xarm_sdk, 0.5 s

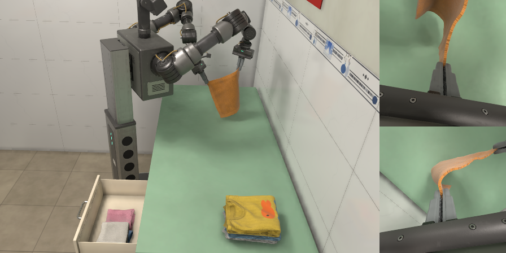R 566 -141 1128, -15 4 -99, -57 81 12, 3. L 424 -25 1022, 34 -44 -83, -72 -69 7, 2. Base. Camera -548 -1575 1838, 41 74 -53, 88 -47 3
right.set_servo_cartesian([566.5, -140.5, 1127.7, 173.3, -5.5, -144.1])
right.set_gripper_position(21)
left.set_servo_cartesian([424.1, -25.2, 1021.8, 175.2, -33.3, -43.7])
left.set_gripper_position(18)
base.move(0.0, 0.0, 0.0)

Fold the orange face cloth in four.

right.set_servo_cartesian([562.5, -156.7, 1107.6, 172.0, -4.8, -164.7])
right.set_gripper_position(1)
left.set_servo_cartesian([416.2, -15.6, 1039.5, 177.6, -25.0, -46.9])
left.set_gripper_position(0)
